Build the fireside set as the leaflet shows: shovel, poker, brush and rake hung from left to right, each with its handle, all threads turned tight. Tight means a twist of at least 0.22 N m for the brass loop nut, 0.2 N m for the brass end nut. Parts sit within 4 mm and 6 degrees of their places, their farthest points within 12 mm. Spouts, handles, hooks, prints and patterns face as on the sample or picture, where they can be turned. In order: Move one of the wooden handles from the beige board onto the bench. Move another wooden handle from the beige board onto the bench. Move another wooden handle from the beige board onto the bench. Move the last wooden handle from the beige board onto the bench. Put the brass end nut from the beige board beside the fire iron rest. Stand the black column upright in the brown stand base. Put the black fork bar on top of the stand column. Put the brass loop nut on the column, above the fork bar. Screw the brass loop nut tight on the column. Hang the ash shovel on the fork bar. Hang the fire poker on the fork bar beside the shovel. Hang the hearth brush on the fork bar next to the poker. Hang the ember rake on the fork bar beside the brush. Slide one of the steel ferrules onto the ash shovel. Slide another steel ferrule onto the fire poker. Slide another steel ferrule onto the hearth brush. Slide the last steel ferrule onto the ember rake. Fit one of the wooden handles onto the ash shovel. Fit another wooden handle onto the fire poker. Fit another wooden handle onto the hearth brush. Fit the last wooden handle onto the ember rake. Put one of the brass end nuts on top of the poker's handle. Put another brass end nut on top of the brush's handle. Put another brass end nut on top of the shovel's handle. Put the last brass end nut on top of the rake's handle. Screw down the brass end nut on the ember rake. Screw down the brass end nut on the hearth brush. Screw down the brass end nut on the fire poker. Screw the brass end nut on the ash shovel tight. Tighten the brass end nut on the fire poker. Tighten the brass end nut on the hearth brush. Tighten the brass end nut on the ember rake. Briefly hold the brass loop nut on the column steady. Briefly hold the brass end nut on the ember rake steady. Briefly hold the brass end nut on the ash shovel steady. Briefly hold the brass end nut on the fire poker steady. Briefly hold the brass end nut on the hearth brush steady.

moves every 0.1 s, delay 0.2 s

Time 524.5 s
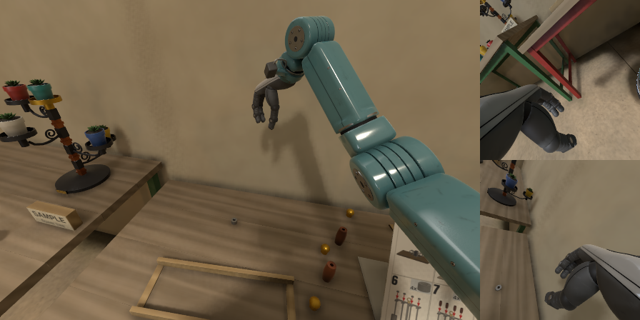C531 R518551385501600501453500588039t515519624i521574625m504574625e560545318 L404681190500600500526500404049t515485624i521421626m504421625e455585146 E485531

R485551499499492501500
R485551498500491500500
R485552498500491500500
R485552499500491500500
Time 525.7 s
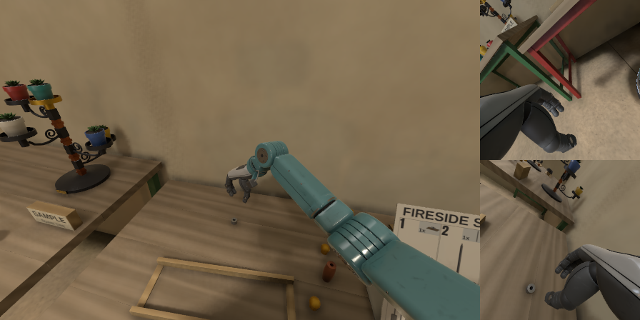C531 R499617383500600500423500564040t515519624i521574625m504574625e556580310 L404681190500600500527500404049t515485624i521421626m504421625e455585146 E485531

R493524499500496500500
R497511499
hold
hold
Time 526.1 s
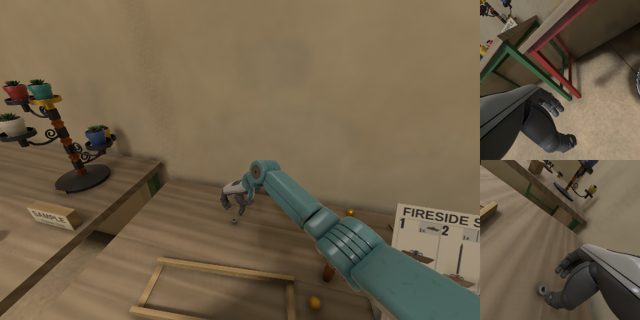C531 R495630383500600500418500558040t515519624i521574625m504574625e550581308 L404681190500600500527500404049t515485624i521421626m504421625e455585146 E485531

hold
hold
R500500500
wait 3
R500509500
R501519500
R501524500501499500500
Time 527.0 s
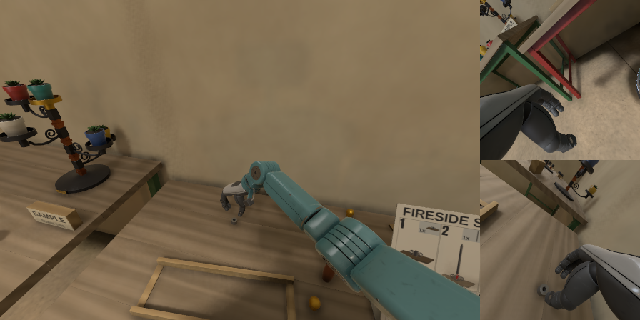C531 R495630383500600500418500558040t515519624i521574625m504574625e550581308 L404681190500600500527500404049t515485624i521421626m504421625e455585146 E485531

R500522500
R500519500
R500516500
R500509500
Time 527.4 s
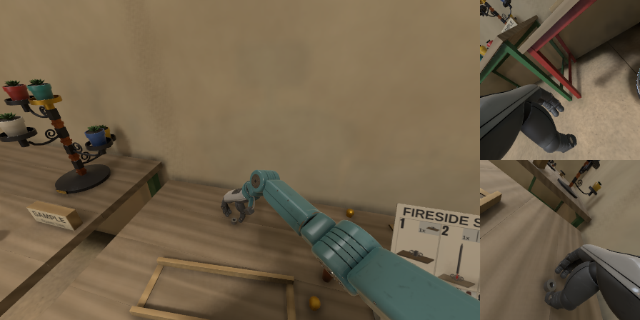C531 R496639383500600500418500557040t515519624i521574625m504574625e548582307 L404681190500600500527500404049t515485624i521421626m504421625e455585146 E485531

hold
R500501500
Rt500504500i500498500m500498500
Rt500506500i500496500m500496500
Ri500496500m500496500
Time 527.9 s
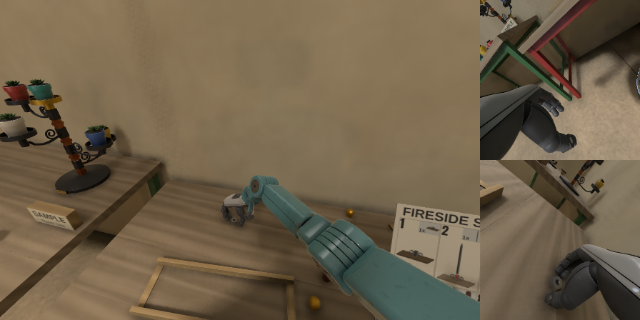C531 R496643383500600501418500557040t515519624i521574625m504574625e546582307 L404681190500600500527500404049t515485624i521421626m504421625e455585146 E485531

Rt500505500i500496500m500496500
Rt500505500i500496500m500496500
Rt500505499i500496500m500496500
Rt500506499i500496500m500496500
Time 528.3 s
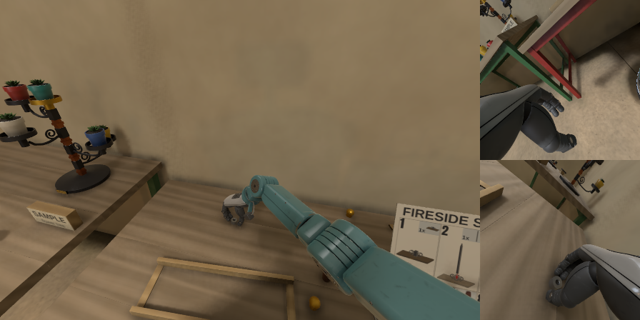C531 R496643383500600501418500557030t515524625i521569625m504569625e546582307 L404681190500600500527500404049t515485624i521421626m504421625e455585146 E485531

Rt500505500i500496500m500496500
Ri500496500m500496500
Rt500503500i500496500m500496500
Rt500505500i500496500m500496500
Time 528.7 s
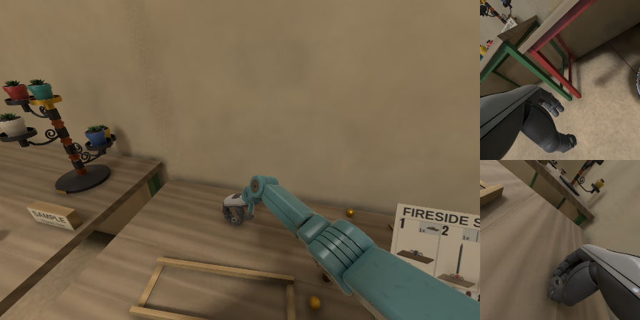C531 R496643383500600501418500557020t515529624i521564625m504564625e546582307 L404681190500600500527500404049t515485624i521421626m504421625e455585146 E485531

Rt500501500i500501500m500496500
Rt501504499i500499500m500500499
Rt501509497i500495498m500499499
Rt501514496i499491497m500498498
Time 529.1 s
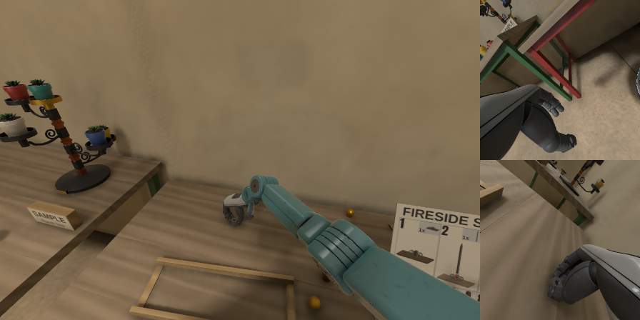C531 R496643383500600501418500557018t515529625i521562626m504561625e546582307 L404681190500600500527500404049t515485624i521421626m504421625e455585146 E485531

Rm500496499
hold
hold
R500490500
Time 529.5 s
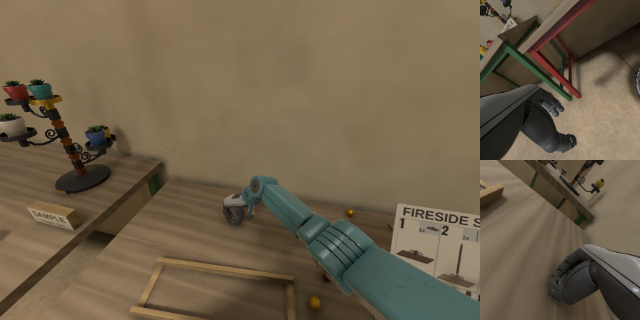C531 R496643383500600501418500557015t515531624i521561625m504561625e546582307 L404681190500600500527500404049t515485624i521421626m504421625e455585146 E485531

R500477500
R501461498t501510497i500493498
R503451494t501508498i500494499m500498499e522499503
R504447491t501509498e522496505
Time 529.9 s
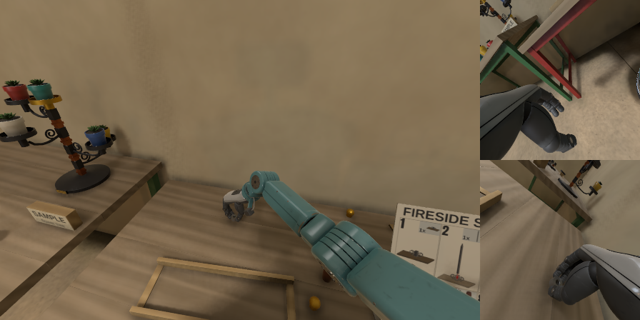C531 R496636382500600501418500557015t515531624i521561625m504561625e548583307 L404681190500600500527500404049t515485624i521421626m504421625e455585146 E485531

R504446489500499500500t501510498i500493498m500497499
R504447488t501512497i499492497m500496498
R505445489i499491497
R505445488499499500500t501512496
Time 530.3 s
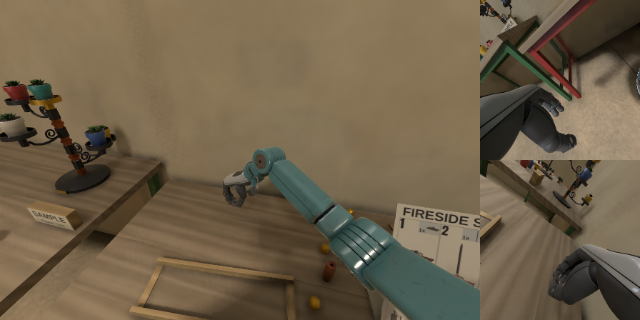C531 R497614378500600501418499557015t515531624i521561626m504561625e557582309 L404681190500600500526500404049t515485624i521421626m504421625e455585146 E485531

R505446488
R505446488500499500500
R505446489t501510497i500493497m501497499
R505446489500499500500t501508498i500494498m501498499
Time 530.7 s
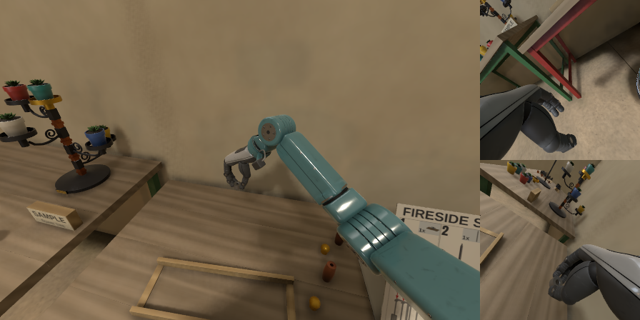C531 R499591373500600501417500556015t515531624i521561625m504561625e561576312 L404681190500600500526500404049t515485624i521421626m504421625e455585146 E485531

R504446489
R504446488500499500500
R505446488
R505446488500499500500
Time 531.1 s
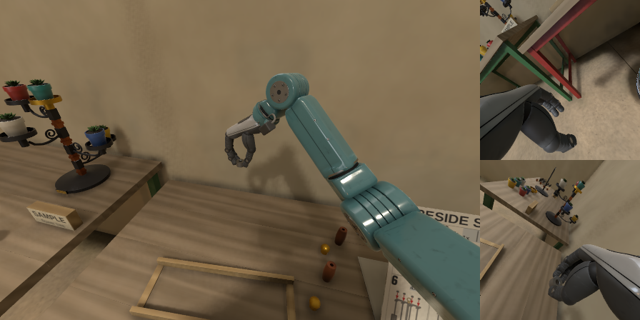C531 R501568369500600502416499555015t514531624i521561625m504561625e561566315 L404681190500600500527500404049t515485624i521421626m504421625e455585146 E485531

R505447488
R504447488500499500500e501456503
R504446489500499500500e509449500
R506446489500499500500e510447496
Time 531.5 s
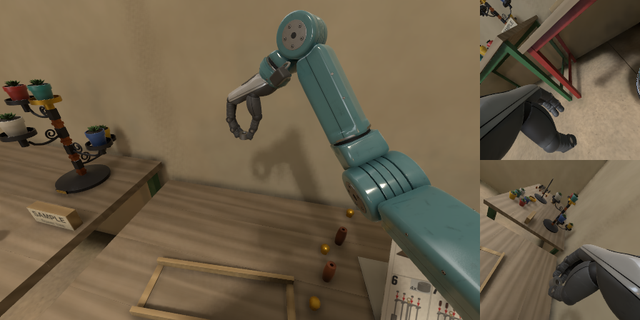C531 R504545363500600502416499554015t514531624i521561625m504561625e559552317 L404681190500600500527500404049t515485624i521421626m504421625e455585146 E485531

R505446488500499500500e502451492
R505446488e499451488
R504447488501499500500e493452486
R505448489e489452482
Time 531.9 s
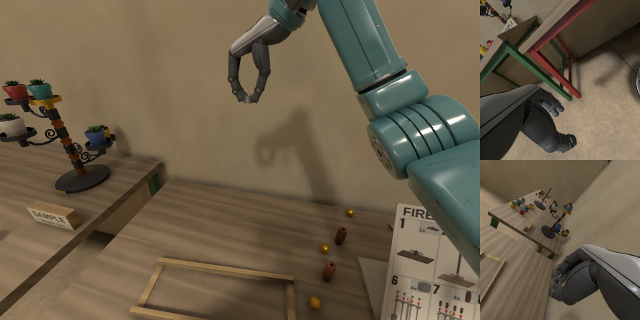C531 R506522358500600502415499553015t514531624i521561625m504561625e561530316 L404681190500600500527500404049t515485624i521421626m504421625e455585146 E485531

R504452490
R503462491500499500500
R502475494t502510497i499493498m500497499
R501488498t502511497
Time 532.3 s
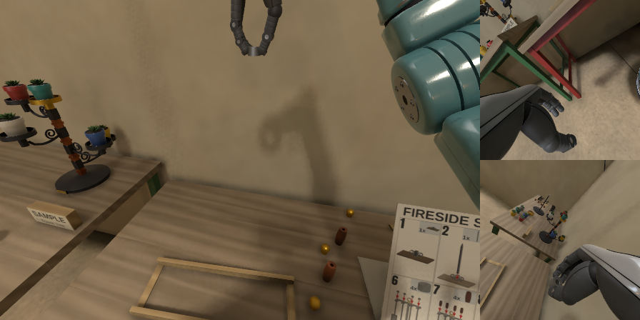C531 R508501354500600503414499552015t514531624i521561625m504561625e557510308 L404681190500600500527500404049t515485624i521421626m504421625e455585146 E485531

R501496500
Rt501508498i500494498
hold
B499500499
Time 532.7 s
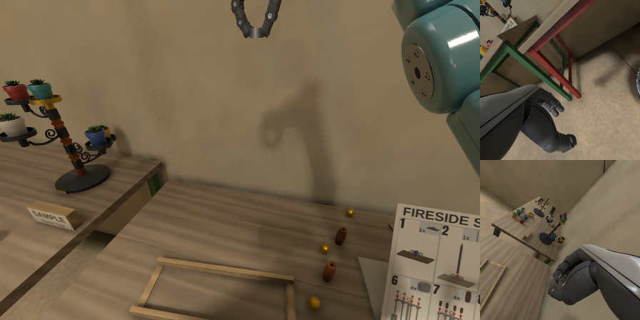C531 R508496353500600502414499551015t515531624i521561625m504561625e553502303 L404681190500600500527500404049t515485624i521421626m504421625e455585146 E485531

Ri499494498 B495498494
B488495484
B480491473
B472487462
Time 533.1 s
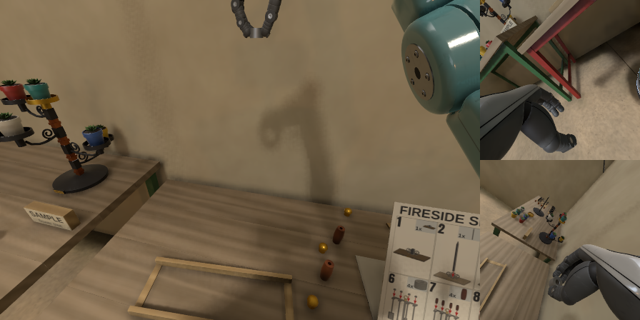C531 R508496353501600502414499551015t515531624i521561625m504561625e553502304 L404681190500600500526500404049t515485624i521421626m504421625e455584146 E485531

B464483452
B457481443
B452479436
B448478430
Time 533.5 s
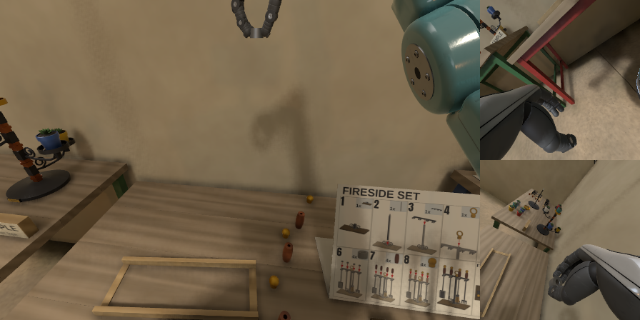C531 R508496353501600502414499551015t515531624i521561625m504561625e549502306 L404681190500600500526500404049t515485624i521421626m504421625e454584146 E485531

B445477426
B443476423
B442476422
B443477424
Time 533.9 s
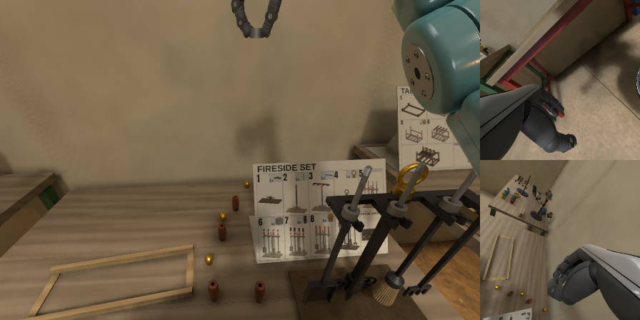C531 R508496353500600502414499551015t515531624i521561625m504561625e548502307 L404681190500600500526500404049t515485624i521421626m504421625e454584147 E485531

B445477427
B448478431
B453480437
B459483444
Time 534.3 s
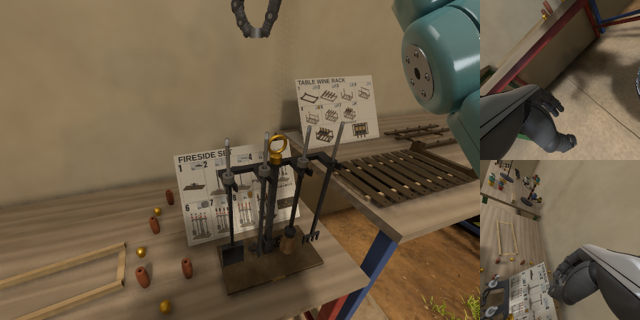C531 R508496353500600503414499551015t515531624i521561625m504561625e548503307 L404681190500600500527500404049t515485624i521421626m504421625e454584147 E485531

B466485453
B473488463
B481491474
B490495485
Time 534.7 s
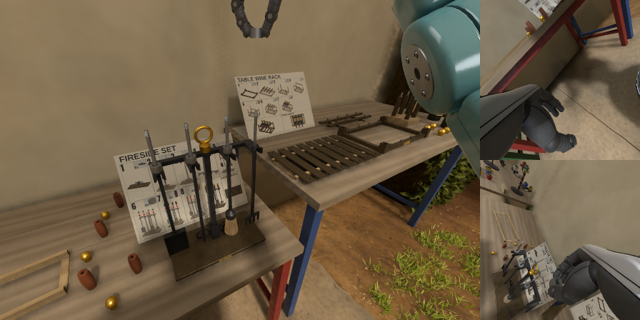C531 R508496353500600503414499551015t515531624i521561625m504561625e551503305 L403681190500600500527500404049t515485624i521421626m504421625e454585146 E485531

hold
hold
hold
hold
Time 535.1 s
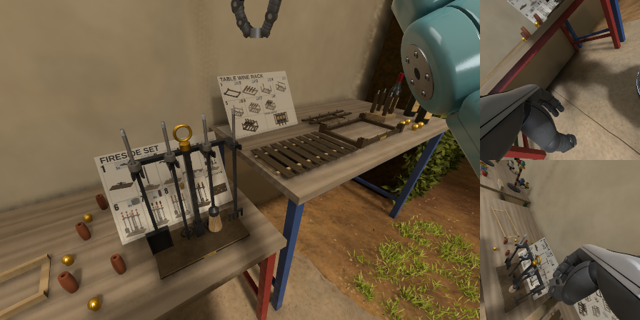C531 R508496353500600503414499551015t515531624i521561625m504561625e554503303 L404681190500600500527500404049t515485624i521421626m504421625e455584146 E485531

hold
hold
R497508506
R493517512
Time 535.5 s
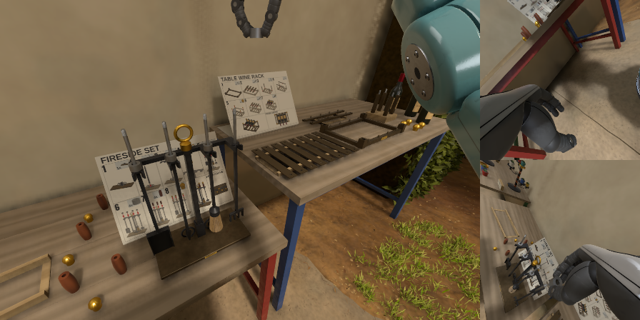C531 R508496353500600503414499551015t515531624i521561625m504561625e553502303 L404681190500600500527500404049t515485624i521421626m504421625e455585146 E485531

R488527521e499514508
R485534526500499500500
R484538528
R484539528
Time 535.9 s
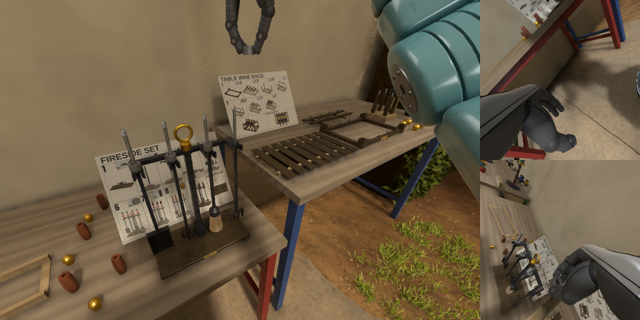C531 R504505359501600503414499551015t515531624i521561625m504561625e553506306 L404681190500600500527500404049t515485624i521421626m504421625e455585146 E485531

R487537523
R490533517
R495527510
R498521504
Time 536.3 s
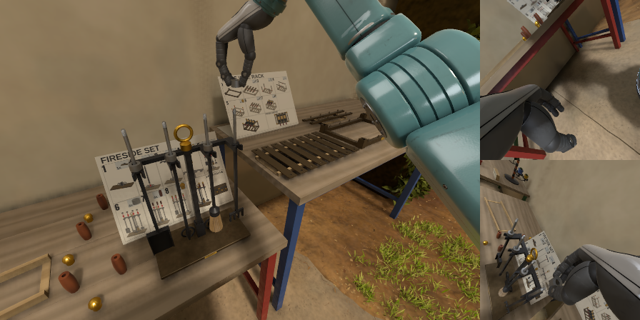C531 R498521369501600502414499550015t515531624i521561625m504561625e549514309 L404681190500600500527500404049t515485624i521421626m504421625e455585146 E485531

R500511500
hold
hold
R501500500500499500500
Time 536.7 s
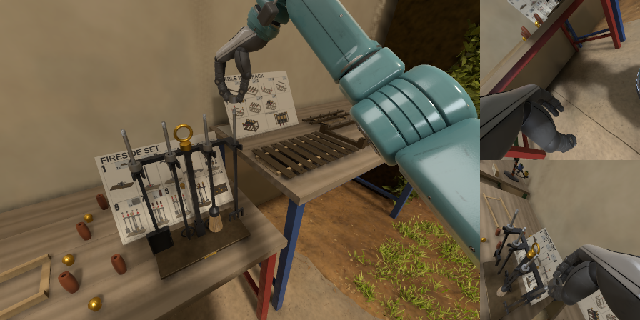C531 R497528371500600503414499550015t515531624i521561625m504561625e551522313 L404681190500600500526500404049t515485624i521421626m504421625e455585146 E485531

hold
R500500500500500500500
hold
R500501500
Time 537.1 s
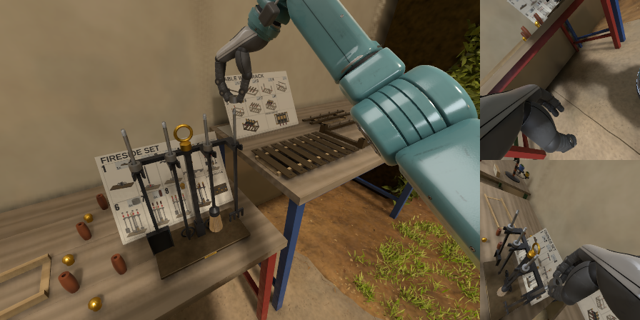C531 R497528371500600503413499550015t515531624i521561625m504561625e552522313 L404681190500600500526500404049t515485624i521421626m504421625e455585146 E485531

R500505501
R501510501499500500500
R501511501
R500509501
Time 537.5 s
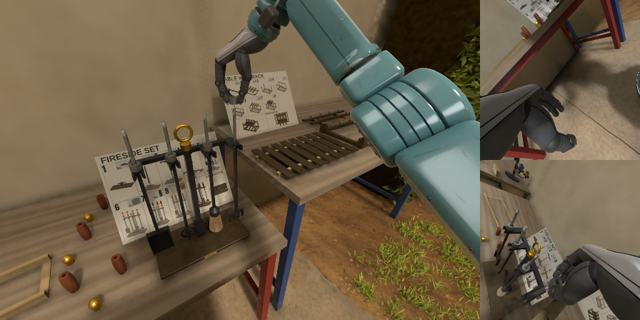C531 R497529371501600503413499550015t515531624i521561625m504561625e552523313 L404681190500600500527500404049t515485624i521421626m504421625e455585146 E485531

R500507500
R500507500
hold
hold
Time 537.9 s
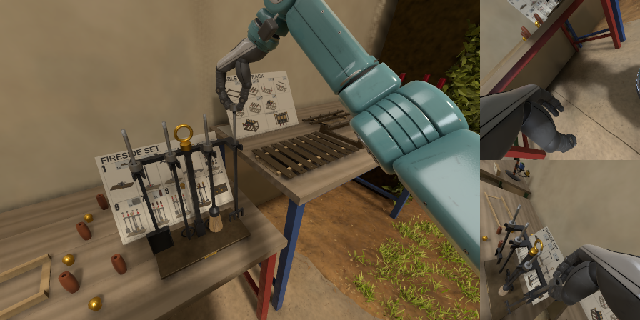C531 R498533372501600502413500550015t515531624i521561625m504561625e554526315 L404681190500600500527500404049t515485624i521421626m504421625e455585146 E485531

hold
R500500500
hold
R499501501
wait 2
